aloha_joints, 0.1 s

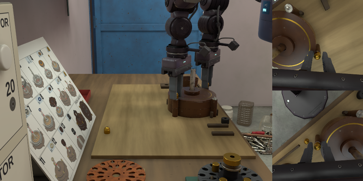R joints 126 8 -134 131 -40 6 -124, 306 -64 925, 0 0 -100, 56 83 0, 24. L joints 99 22 -111 104 -71 4 136, 430 60 925, 0 0 -100, 57 82 0, 24. Torso joints 760. Base. Camera 552 954 1214, 0 -96 -29, -100 0 0
[1.735, 0.386, -1.932, 1.815, -1.247, 0.075, 2.382, 0.22, 2.198, 0.139, -2.343, 2.284, -0.697, 0.108, -2.173, 0.22, 0.760, 0.000, 0.000, 0.000]

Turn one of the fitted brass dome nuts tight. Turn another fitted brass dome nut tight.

[1.711, 0.393, -1.905, 1.810, -1.270, 0.060, 2.553, 0.08, 2.211, 0.124, -2.355, 2.285, -0.675, 0.113, -2.345, 0.09, 0.760, 0.000, 0.000, 0.000]
